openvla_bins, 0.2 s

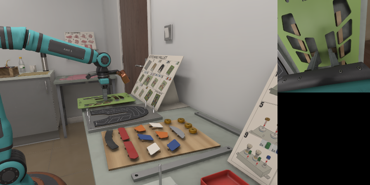R -201 32 1079, 4 97 24, -32 -21 92, 31. Camera 310, -4 -97 -24

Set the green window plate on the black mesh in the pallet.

128 121 126 128 128 128 60
